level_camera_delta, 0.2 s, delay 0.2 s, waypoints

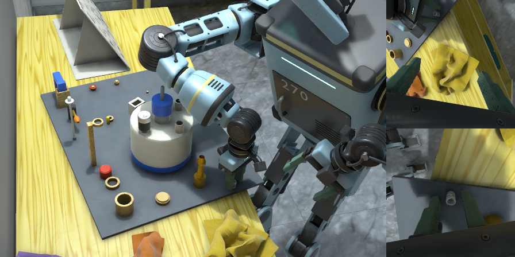R 179 1055 966, -1 100 0, -68 0 -73, 34. L 314 879 810, -46 85 26, 74 52 -42, 90. Base. Camera 1911, 4 67 74, 100 -6 0

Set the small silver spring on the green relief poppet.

R500500500500500500476 L500500500501500501500 B500500500
